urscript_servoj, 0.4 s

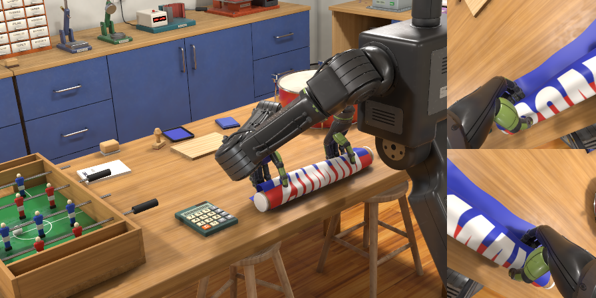R joints 41 35 -64 104 46 -89 57, 379 -126 35, -51 -1 -86, 86 3 -51, 55, tips 16 8 124, 21 78 125, 4 78 125, -13 78 122, -28 75 109. L joints 43 37 -64 105 47 -90 60, 388 142 49, -51 -1 -86, -86 -3 51, 44, tips 15 -12 124, 21 -71 125, 4 -72 125, -13 -70 122, -28 -79 109. Torso joints 457. Base. Camera -844 1207 851, 75 -54 -39, -60 -79 -6
servoj([0.7112, 0.6051, -1.1201, 1.8142, 0.7999, -1.5556, 0.9985]) # right
rq_move(108) # right
set_thumb([0.016, 0.008, 0.124]) # right
set_index([0.021, 0.078, 0.125]) # right
set_middle([0.004, 0.078, 0.125]) # right
set_ring([-0.013, 0.078, 0.122]) # right
set_little([-0.028, 0.075, 0.109]) # right
servoj([0.7441, 0.6447, -1.1145, 1.8305, 0.8285, -1.5753, 1.0430]) # left
rq_move(138) # left
set_thumb([0.015, -0.012, 0.124]) # left
set_index([0.021, -0.071, 0.125]) # left
set_middle([0.004, -0.072, 0.125]) # left
set_ring([-0.013, -0.070, 0.122]) # left
set_little([-0.028, -0.079, 0.109]) # left
set_torso([0.457])
set_base([0.000, 0.000, 0.0000])

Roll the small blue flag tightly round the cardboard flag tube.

servoj([0.7034, 0.6040, -1.1226, 1.8087, 0.7935, -1.5486, 1.0035]) # right
rq_move(147) # right
set_thumb([0.016, 0.021, 0.123]) # right
set_index([0.021, 0.071, 0.125]) # right
set_middle([0.004, 0.074, 0.124]) # right
set_ring([-0.013, 0.077, 0.122]) # right
servoj([0.7421, 0.6461, -1.1164, 1.8260, 0.8281, -1.5690, 1.0337]) # left
rq_move(177) # left
set_thumb([0.016, -0.022, 0.124]) # left
set_index([0.020, -0.068, 0.124]) # left
set_middle([0.004, -0.069, 0.125]) # left
set_ring([-0.013, -0.069, 0.122]) # left
